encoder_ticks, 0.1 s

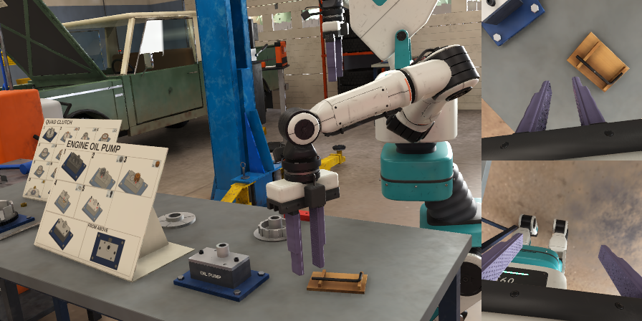R joints 157 31 -105 98 150 -104 68, 279 -121 341, 0 0 -100, 0 -100 0, 128. L joints 34 122 -54 87 -62 77 110, 224 673 73, 0 0 -100, -65 -76 0, 36. Torso joints 283. Base. Camera 21 1529 493, 34 -91 -24, -94 -32 -10
3839,2397,859,3166,3752,864,2817,128,2431,3438,1429,3036,1341,2921,3296,36,283,0,0,2048

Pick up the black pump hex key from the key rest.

3840,2398,859,3166,3751,864,2817,128,2420,3509,1377,3114,1386,2857,3546,36,283,0,0,2048
